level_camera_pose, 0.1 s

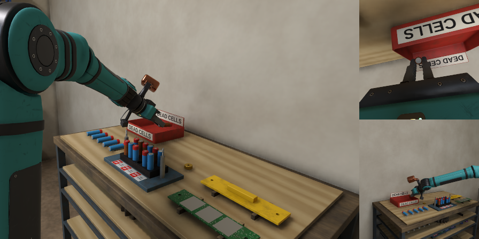R -67 294 1017, 58 63 52, -67 0 74, 16. Base. Camera 377, 1 26 97, 100 -5 0
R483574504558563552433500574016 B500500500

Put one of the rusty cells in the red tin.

R483584505559562552434500575008
